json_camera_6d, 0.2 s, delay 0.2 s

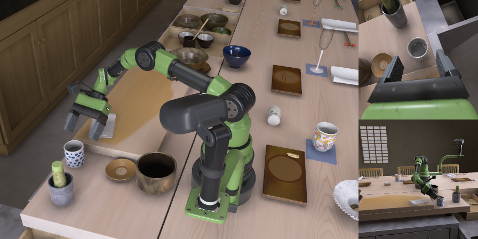R -283 35 1094, -35 91 -21, -91 -28 31, 76. Camera 1683, 6 -81 -58
{"arm": {"position": [-0.283, 0.035, 1.094], "rotation": [-0.222, -0.295, -0.929, -0.909, -0.281, 0.307], "gripper": 0.076}}

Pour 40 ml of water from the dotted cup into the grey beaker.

{"arm": {"position": [-0.298, 0.079, 1.089], "rotation": [-0.222, -0.295, -0.929, -0.909, -0.281, 0.307], "gripper": 0.076}}
